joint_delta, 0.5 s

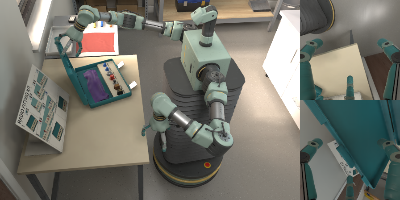R joints 99 20 -65 54 -142 97 48, 759 -169 321, 60 15 -78, -59 75 -31, 130, tips 0 -74 147, 63 37 147, -63 36 146. L joints 98 77 -79 124 -126 132 98, 353 384 177, 0 0 -100, -12 99 0, 130, tips 0 73 146, 63 -36 147, -63 -36 146. Torso joints 294. Base. Camera 562 1130 1259, -14 -67 -73, -98 20 2

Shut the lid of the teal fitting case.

R481462504418505453477501t500500500i500500500m500500500 L500500500500500500500501t500500500i499500500m500500500 B500500500
